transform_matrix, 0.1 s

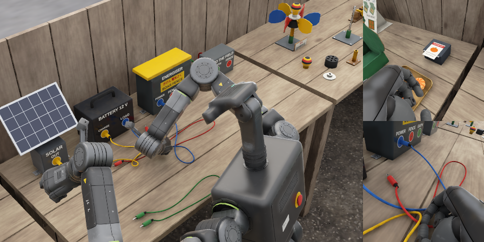R 517 -155 2, 40 -14 -90, -19 -98 7, 0, tips 18 38 104, 20 49 107, 7 44 65, -10 41 58, -22 40 52. L 469 338 287, 21 -37 -90, -77 -64 8, 12, tips 17 -28 106, 17 -66 108, 6 -43 74, -10 -40 66, -21 -39 59. Base. Camera -245 975 1236, 38 -68 -63, -87 -49 0
right matrix: 0.896 -0.185 0.404 0.517 -0.140 -0.980 -0.140 -0.155 0.421 0.069 -0.904 0.002; gripper: 0.000; thumb: 0.018 0.038 0.104; index: 0.020 0.049 0.107; middle: 0.007 0.044 0.065; ring: -0.010 0.041 0.058; little: -0.022 0.040 0.052
left matrix: 0.606 -0.767 0.210 0.469 -0.676 -0.636 -0.372 0.338 0.419 0.083 -0.904 0.287; gripper: 0.012; thumb: 0.017 -0.028 0.106; index: 0.017 -0.066 0.108; middle: 0.006 -0.043 0.074; ring: -0.010 -0.040 0.066; little: -0.021 -0.039 0.059
base: 0.000 0.000 0.000

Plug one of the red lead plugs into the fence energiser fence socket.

right matrix: 0.907 -0.047 0.418 0.501 -0.013 -0.996 -0.083 -0.147 0.420 0.070 -0.905 0.016; thumb: 0.019 0.046 0.101; index: 0.022 0.040 0.101; middle: 0.007 0.045 0.063; ring: -0.010 0.041 0.057; little: -0.021 0.041 0.051
left matrix: 0.606 -0.767 0.212 0.469 -0.676 -0.636 -0.371 0.338 0.419 0.081 -0.904 0.287; thumb: 0.018 -0.027 0.107; middle: 0.006 -0.043 0.073
